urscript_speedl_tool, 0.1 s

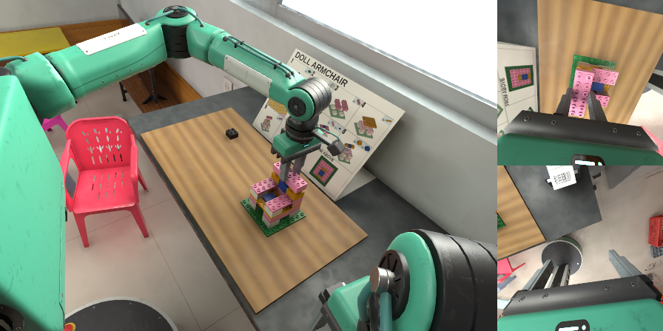R 138 374 71, 0 100 0, 39 0 -92, 110. L 143 504 513, 1 100 1, -84 1 -54, 31. Base. Camera 642, 5 69 72, 100 -8 0

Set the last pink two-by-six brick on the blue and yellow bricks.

speedl(in_tool([0.000, 0.000, 0.000, 0.00, 0.00, 0.00]), a=5) # right
rq_move(0) # right
speedl(in_tool([0.001, 0.002, 0.017, 0.00, 0.00, 0.00]), a=5) # left
rq_move(206) # left
set_base([0.000, 0.000, 0.00])
